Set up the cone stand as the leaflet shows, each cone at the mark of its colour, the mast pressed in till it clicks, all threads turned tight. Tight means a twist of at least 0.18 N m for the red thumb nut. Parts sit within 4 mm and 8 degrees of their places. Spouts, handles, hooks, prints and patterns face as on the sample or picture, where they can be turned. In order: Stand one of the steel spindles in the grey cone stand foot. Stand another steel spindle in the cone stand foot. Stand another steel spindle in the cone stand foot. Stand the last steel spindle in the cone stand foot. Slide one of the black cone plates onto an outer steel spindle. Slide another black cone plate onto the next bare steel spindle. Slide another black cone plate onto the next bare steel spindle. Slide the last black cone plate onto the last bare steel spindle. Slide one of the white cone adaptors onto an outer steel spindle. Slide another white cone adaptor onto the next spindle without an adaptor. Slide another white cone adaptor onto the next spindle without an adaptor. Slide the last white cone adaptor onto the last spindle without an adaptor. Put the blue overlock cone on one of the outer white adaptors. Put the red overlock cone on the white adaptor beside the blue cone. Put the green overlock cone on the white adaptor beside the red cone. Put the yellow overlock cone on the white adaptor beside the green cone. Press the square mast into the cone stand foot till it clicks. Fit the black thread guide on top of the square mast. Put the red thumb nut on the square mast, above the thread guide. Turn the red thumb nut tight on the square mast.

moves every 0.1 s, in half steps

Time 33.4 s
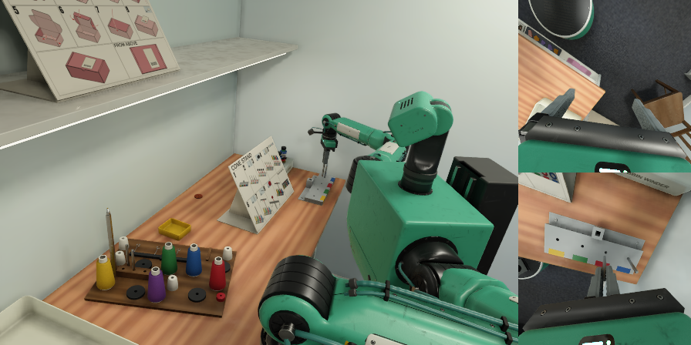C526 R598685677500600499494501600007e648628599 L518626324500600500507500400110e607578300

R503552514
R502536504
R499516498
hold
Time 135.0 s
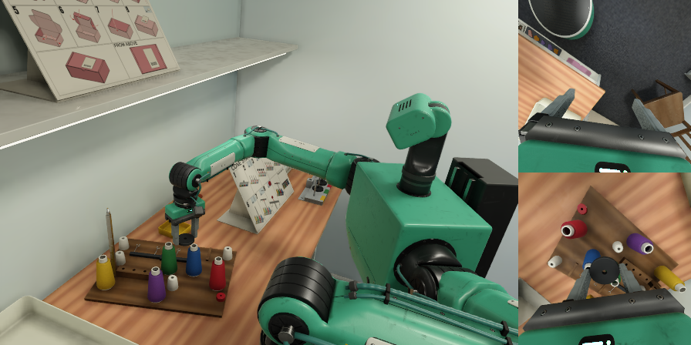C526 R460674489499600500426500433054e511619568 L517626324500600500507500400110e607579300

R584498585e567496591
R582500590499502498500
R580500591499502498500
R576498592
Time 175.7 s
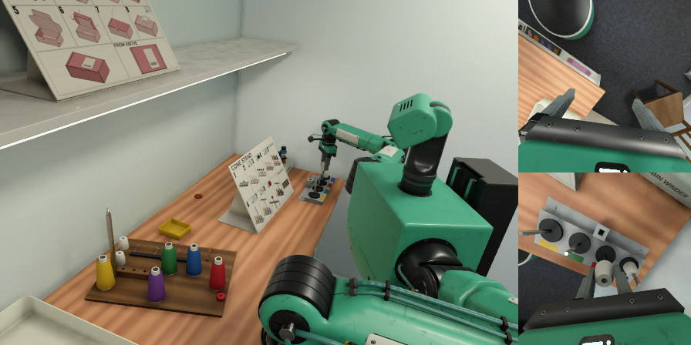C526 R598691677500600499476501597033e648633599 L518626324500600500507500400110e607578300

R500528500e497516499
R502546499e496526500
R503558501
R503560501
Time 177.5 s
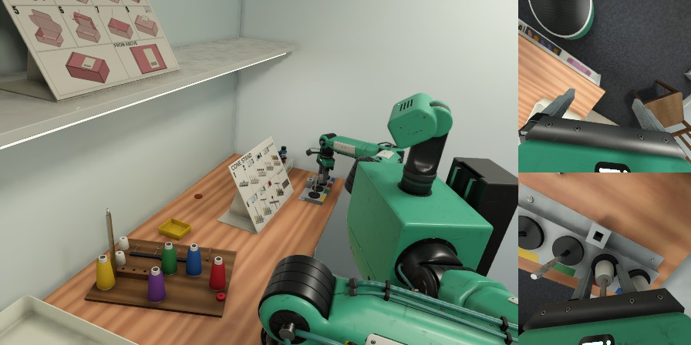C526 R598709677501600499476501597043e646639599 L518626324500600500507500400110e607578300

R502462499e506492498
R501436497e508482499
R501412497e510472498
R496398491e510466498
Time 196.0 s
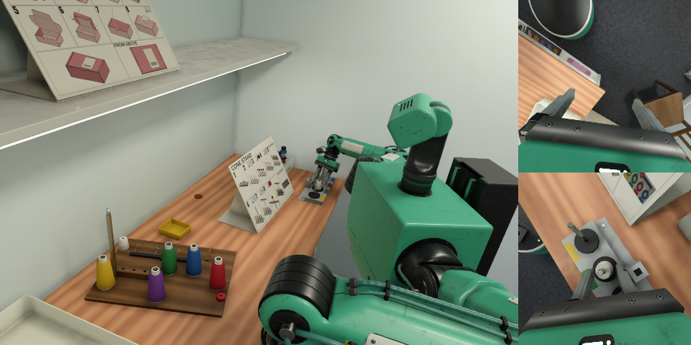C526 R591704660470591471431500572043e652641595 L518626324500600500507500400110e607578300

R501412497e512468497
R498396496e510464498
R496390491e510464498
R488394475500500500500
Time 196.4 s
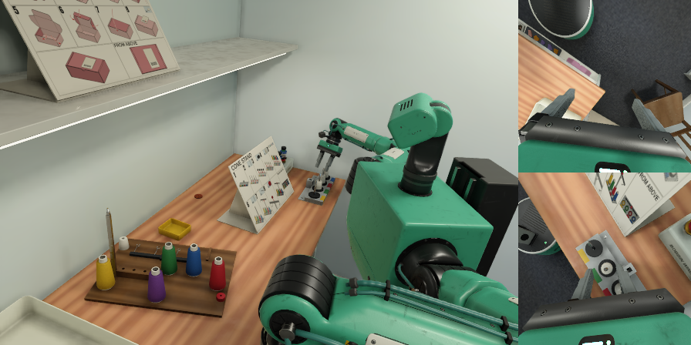C526 R590682659470591472431500572043e654634595 L518626324500600500507500400110e607578300

R479404454
R470422430501492497500
R462442412505482496500e525482481
R457464403507474495500e518488486
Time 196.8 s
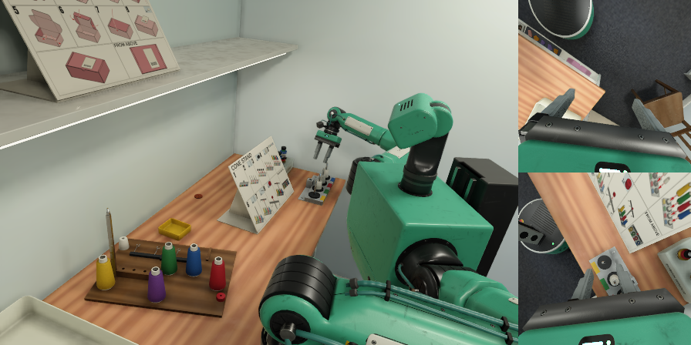C526 R583667644474593472425499566043e659627591 L518626324500600500507500400110e607578300

R457480399508472493500e511492491
R456492397508470493500e510496492
R454498398509470494500e505496496
R451502399509470496500e495492504
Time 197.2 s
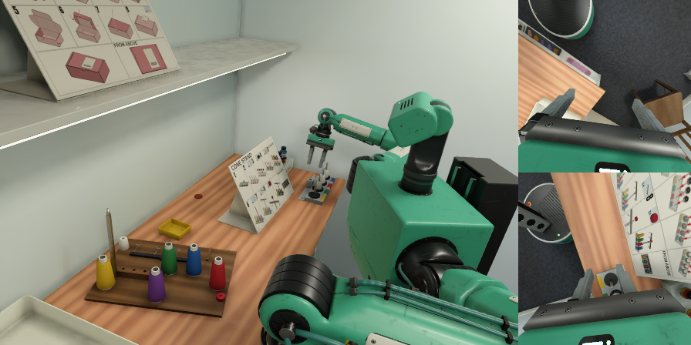C526 R574666622485596475413500549043e661626590 L518626324500600500507500400110e607577300

R447506401509470496500e482494514
R440504406509470496500e471494525
R435504410509470496500e460492534
R431506414509470496500e446494541
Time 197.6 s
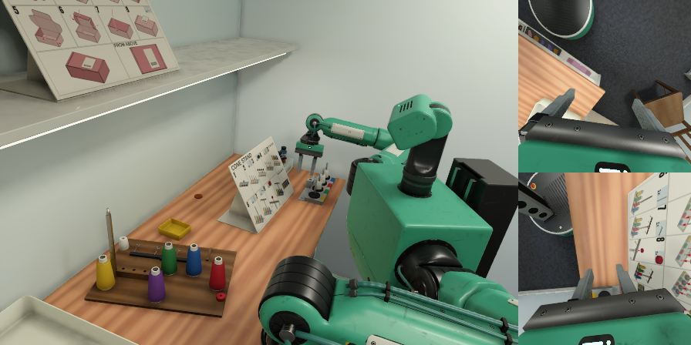C526 R561667603494598480404500528043e656624594 L518626324500600500507500400110e607578300

R426504418510470498500e431494547
R422504424510470498500e419494550
R419504427511470500500e404490550
R415504433511470500500e393496550
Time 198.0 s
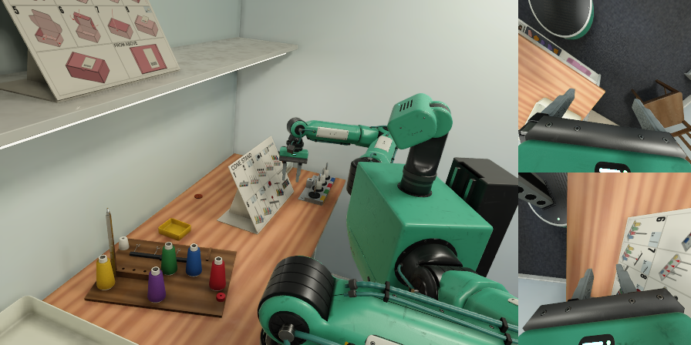C526 R546668589499599486400500510043e639622604 L517626324500600500507500400110e607578300

R412502437511470500500
R408502442512470502500
R404504444512470502503
R402504449512470502500
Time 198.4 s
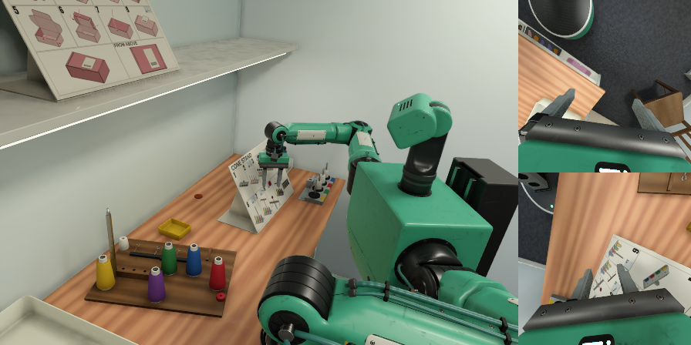C526 R526669576501600495401500487046e612622613 L517626324500600500507500400110e607578300

R400502454512470504500
R397502458510470504500
R397502460510470504500
R395502460511470506500
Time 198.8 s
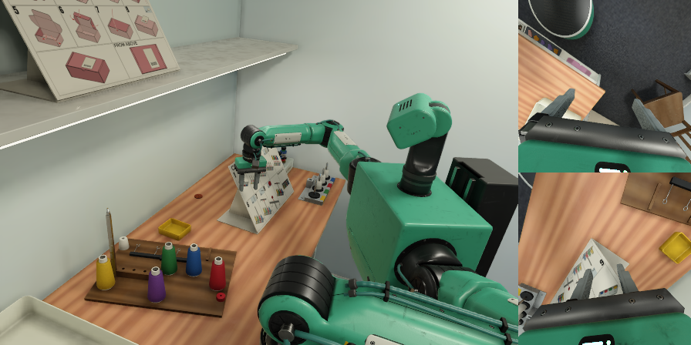C526 R501670566499600504407500463046e584623613 L517626324500600500507500400110e607578300

R395502460511472506500
R395502460511472506500e387504472
R395502460512470508500e393500466
R394500461510470509500e400498461
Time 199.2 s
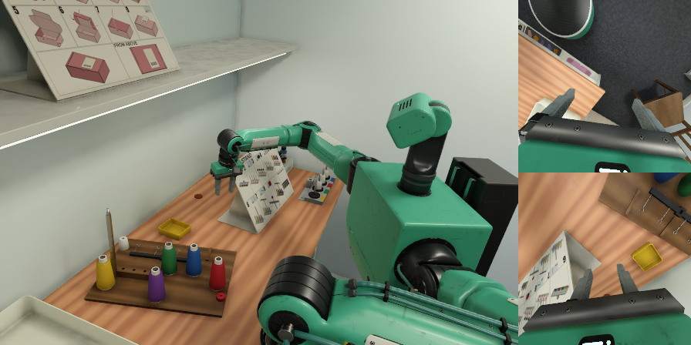C526 R478670557493599512417500444046e560624607 L517626324500600500507500400110e607578300

R393502459510470509500
R394500461508470510500
R395502460508470510500
R394502461508470510500
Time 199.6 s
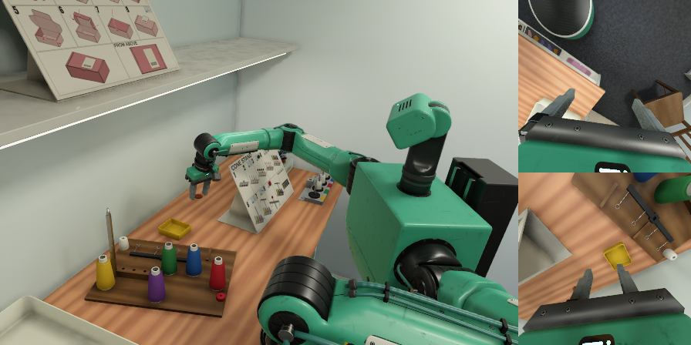C526 R455671549484598515431500428046e541625598 L517626324500600500507500400110e607578300

R393502459509470511500
R394500461509470511500
R394502461507470512500
R393504459505470513500
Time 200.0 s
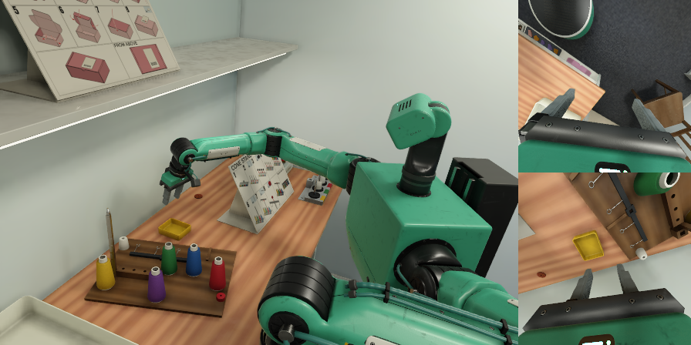C526 R432672540474595516448500414046e525626585 L517626324500600500507500400110e607578300

R394508461505470513500
R396516462505470513500
R398524461505472513500
R411532467505478511500
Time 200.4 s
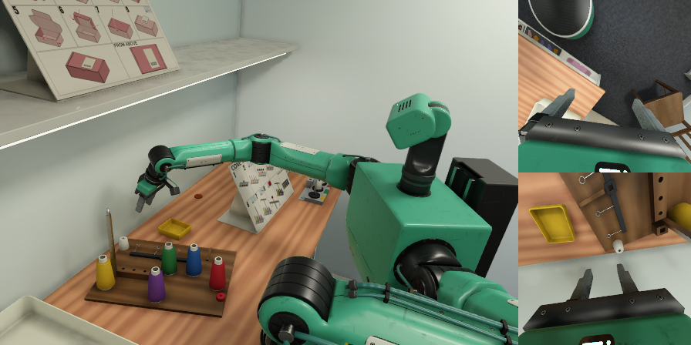C526 R410676531464592513467500406046e513628571 L517626324500600500507500400110e607578300

R424540472503484507500
R440548481
R451554485
R467562492499500503500
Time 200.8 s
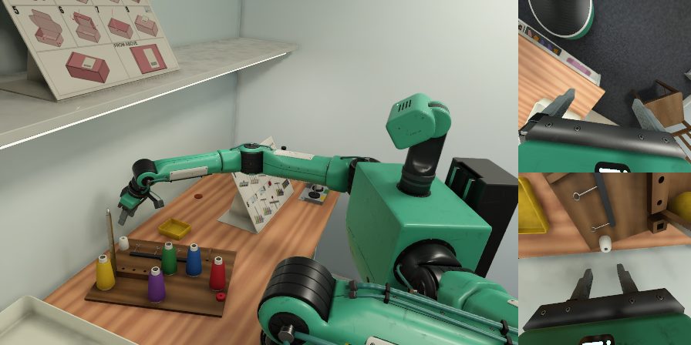C526 R399686526462592511472500404046e506633557 L517626324500600500507500400110e608579300

R479566496
R493556503
R499538503
R502520504
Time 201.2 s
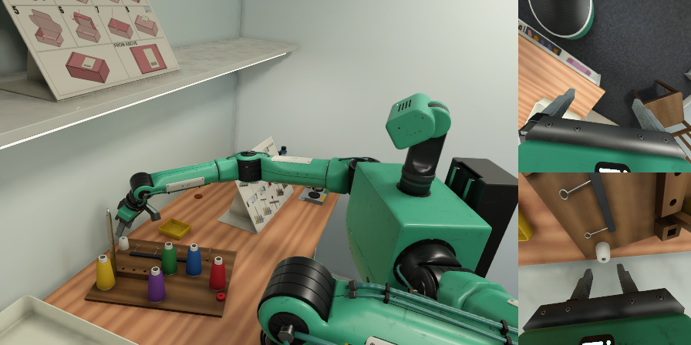C526 R396698525461591511472500404046e504638552 L517626324500600500507500400110e608579300

hold
hold
R503498501
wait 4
R503498503
hold
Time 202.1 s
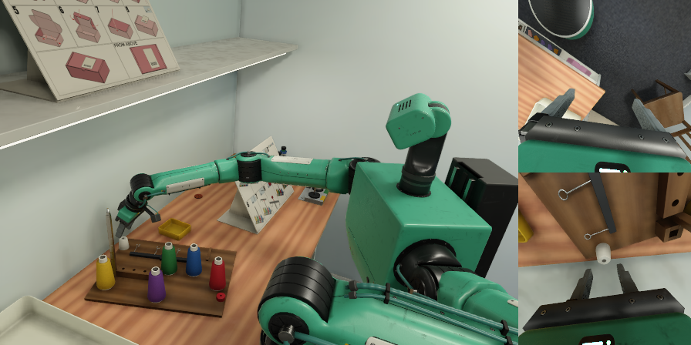C526 R396699525461591511472500404046e504639552 L517626324500600500507500400110e608579300

R503498503
hold
hold
R503508501
R503522501
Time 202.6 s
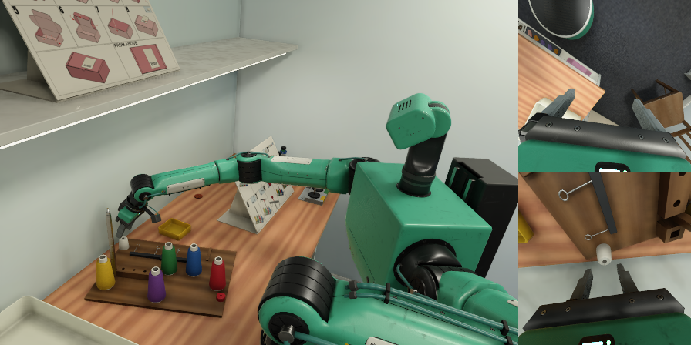C526 R396700525461591511472500404046e504639552 L517626324500600500507500400110e608579300

R503536501
R502544499
R503546501
R501540502
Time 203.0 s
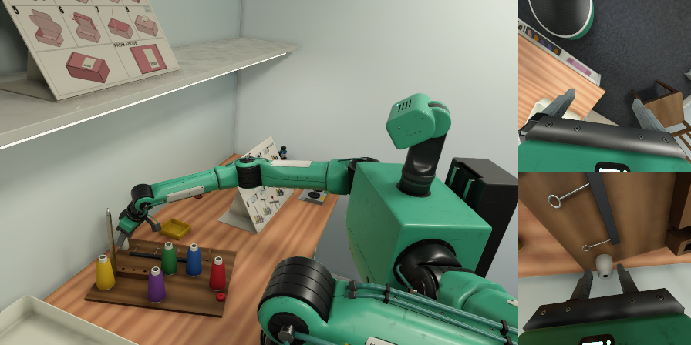C526 R396709525461591511472500404046e504643550 L517626324500600500507500400110e608579300

R503530501
R503520501
R503508501
hold
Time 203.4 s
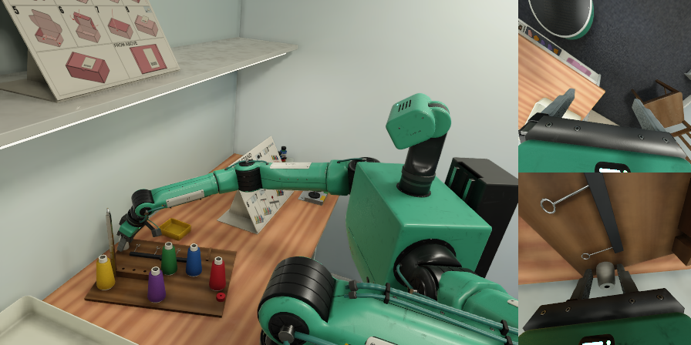C526 R396713525461591511472500404046e504645549 L517626324500600500507500400110e608579300

hold
R503498501500498500460
R503498501500498500460
R503498501500500500460
R503498501500502500490
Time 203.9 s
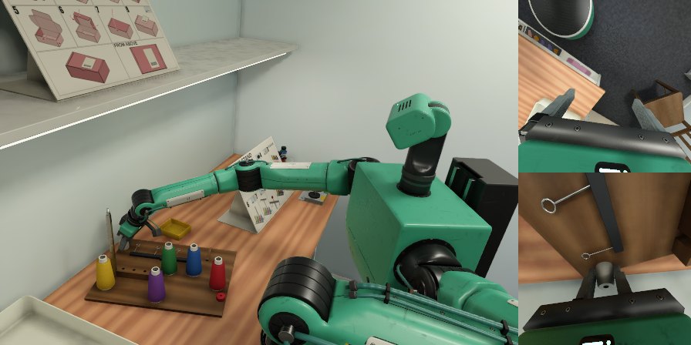C526 R396713525461591511473500404033e504645549 L517626324500600500507500400110e608579300

R503498501500500500490
R503498501500500500490
hold
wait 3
R503482501
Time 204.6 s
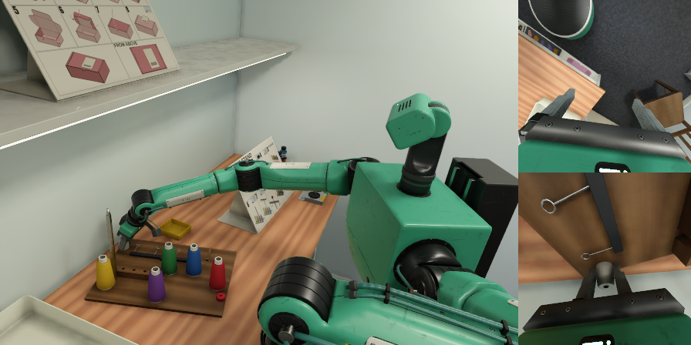C526 R396713525461591511472500404033e504645548 L517626324500600500507500400110e608579300

R503462501
R503430501
R504406500
R506390500
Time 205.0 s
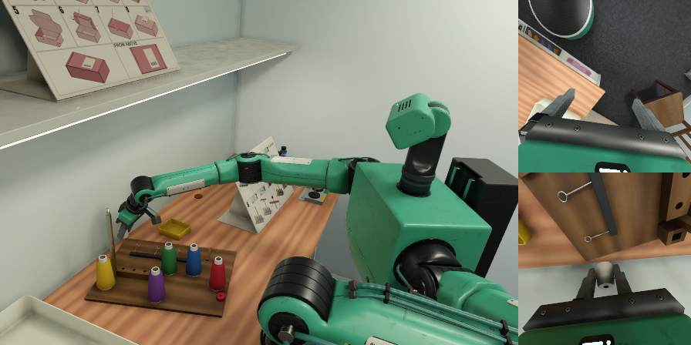C526 R396698525461591511472500404033e504639552 L517626324500600500507500400110e608579300

R512384497
R517382495
R525386492
R536390488500508500500
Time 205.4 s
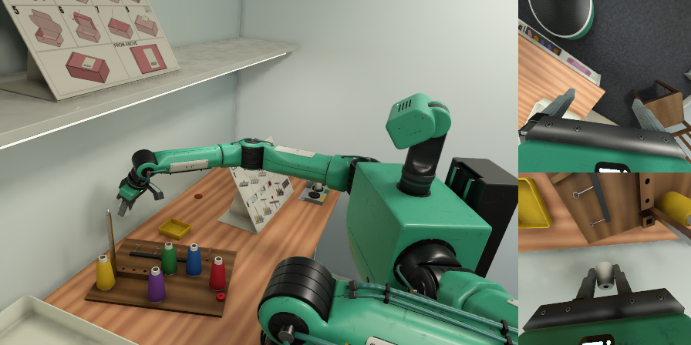C526 R400674524461591511472500404033e506628557 L517626324500600500507500400110e608579300

R552400483500516500500
R572422475499522498500
R592448471499524498500
R607476476500524500500
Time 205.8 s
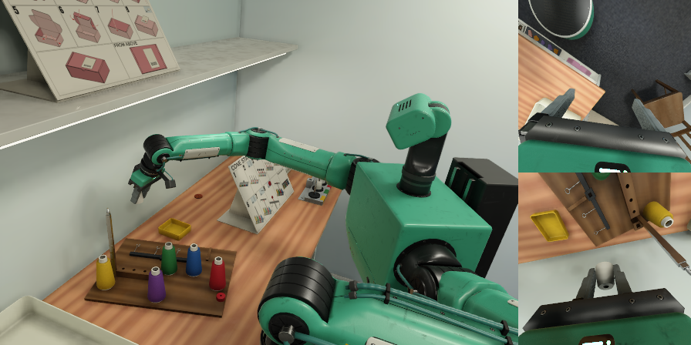C526 R416659518463591517457500410033e509620564 L517626324500600500507500400110e608579300

R617492489498524501500
R619502510497524499500
R615502529498524496500
R613502545499524498500
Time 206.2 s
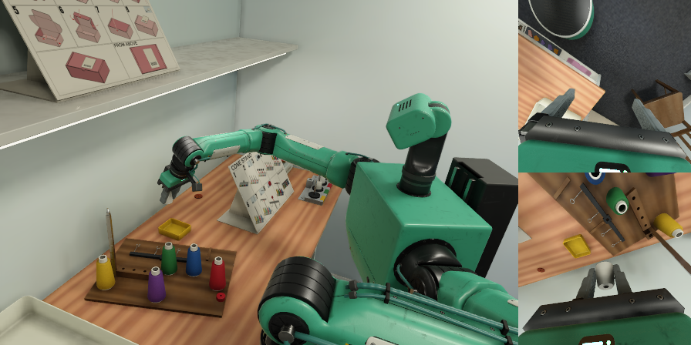C526 R440658521466591523443500418033e518620577 L517626324500600500507500400110e607578300

R609502555499524498500
R606502565499524498500
R601502567499524498500
R596502573499524498500
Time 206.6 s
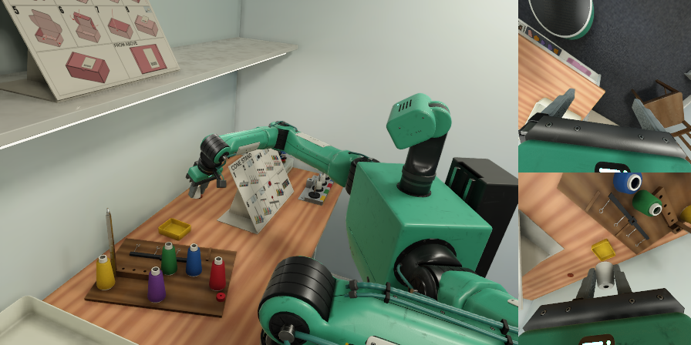C526 R459659532470591528431499428033e531621590 L518626324500600500507500400110e607578300

R594502578499524498500
R593502581499524498500e585500556
R593502581501526497500e588498553
R591500582502526499500e590500546
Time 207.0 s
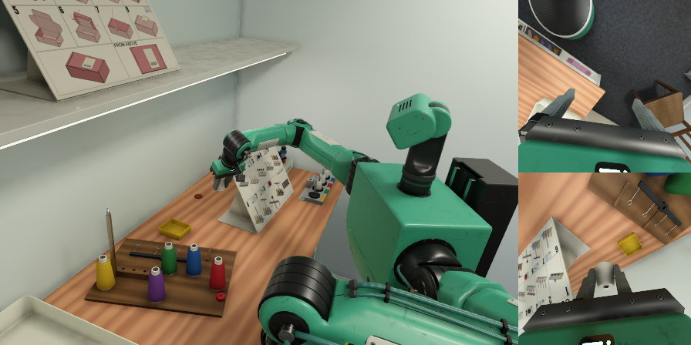C526 R481659551476591533418500443033e549621603 L518626324500600500507500400110e607578300

R589500582500524500500
R589500581499524498500
R591500580499524498500
R591500580500524500500
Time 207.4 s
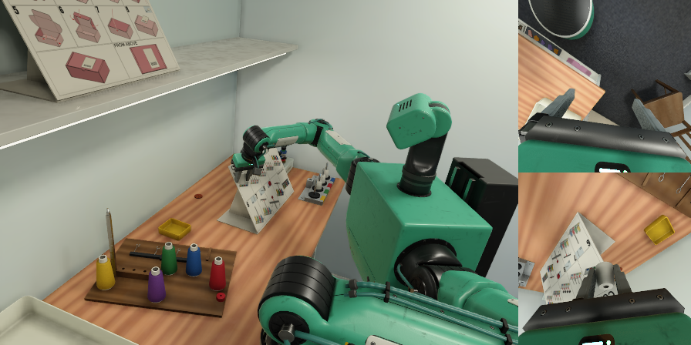C526 R499659567482591536409500458033e572622611 L517626324500600500507500400110e607578300

R591498580500524500500
R591498582501524497500
R591498580501524497500
R588498579500524500500e617506500
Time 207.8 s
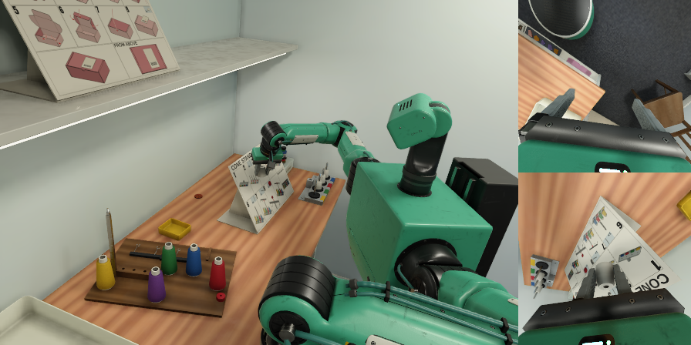C526 R518659584490591539403500474033e597623614 L518626324500600500507500400110e607578300

R588498579500524500500e618512487
R591500580500524500500e616502483
R590500578502524499500e616474472
R590498578502524499500e614460467
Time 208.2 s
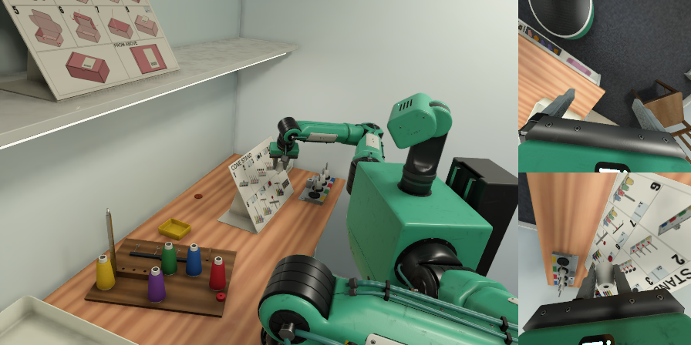C526 R534659599495592540401500489033e623622610 L518626324500600500507500400110e607578300

R590498578502524499500e605456460
R590496578500524500500e600462455
R591498580500524500500
R588502579500522500500
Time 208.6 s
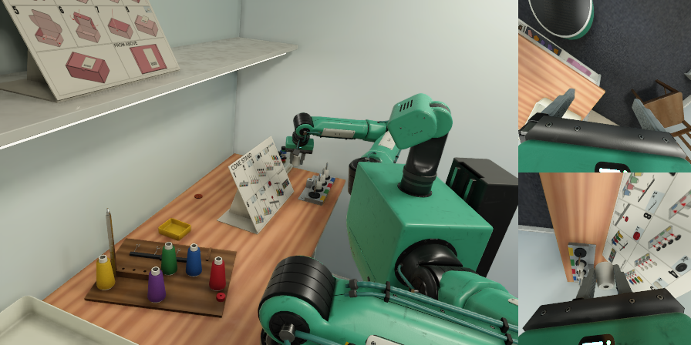C526 R556659618503592540400500509033e644615601 L518626324500600500507500400110e607578300

R587510577502522499500e569494457
R589518576502524499500e559500459
R586526573502522499500e548502463
R574534565500516500500e539504469
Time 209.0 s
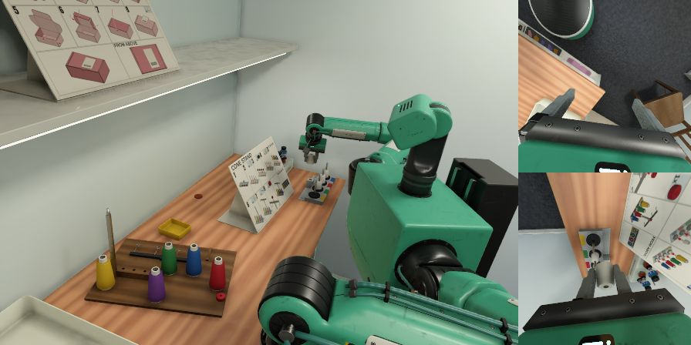C526 R574664634510591539403500525033e657614592 L518626324500600500507500400110e607578300

R560540551500510500500e531510476
R546550540e527510481
R536560531e518512486
R525568520e511518491
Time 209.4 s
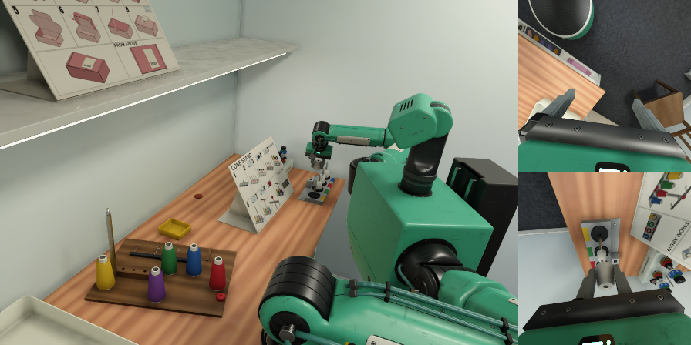C526 R582674641512591539404501528033e663616588 L518626324500600500507500400110e607578300

R513568512e506516498
R507556506e501514502
R501536502
R501520497
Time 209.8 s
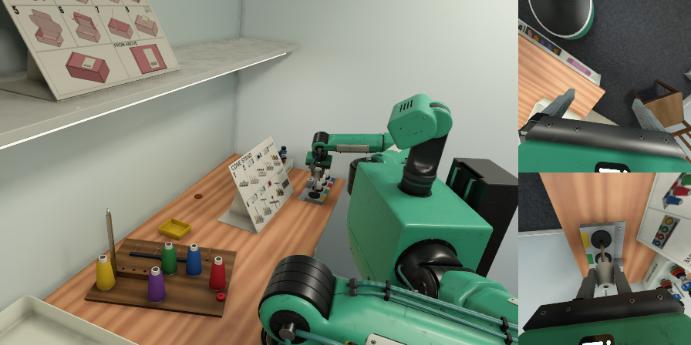C526 R584687643512591539404501528033e663619588 L518626324500600500507500400110e607578300

hold
hold
R500500500
hold
hold
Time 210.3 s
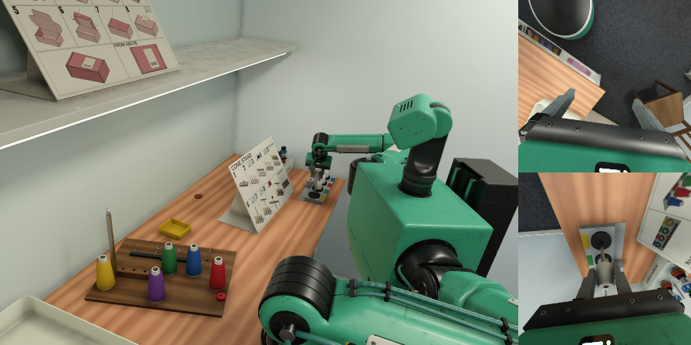C526 R584687643512591539404501528033e662619589 L518626324500600500507500400110e607578300

R502498499
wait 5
R500500500
R499500498
hold
hold
hold
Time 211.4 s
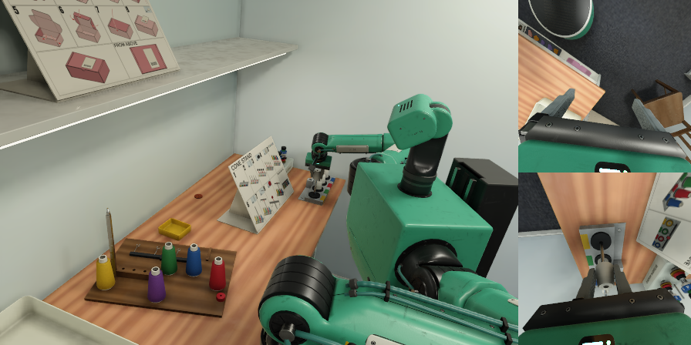C526 R583687643512591539404501528033e662619589 L518626324500600500507500400110e607578300

R502502499
R503506497
R503510497
R503512497
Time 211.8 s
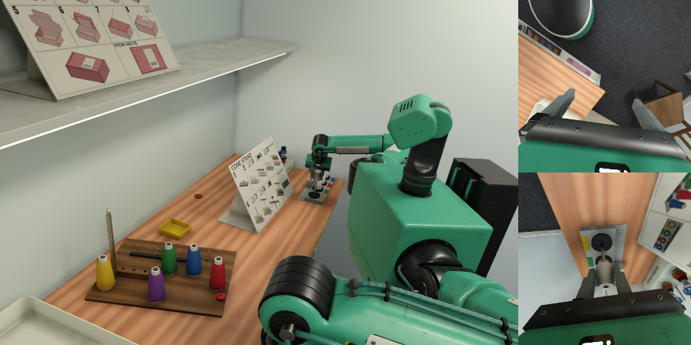C526 R584689642512591539404501528033e662619589 L518626324500600500507500400110e607578300

R502514499
R500512500
R500506500
hold
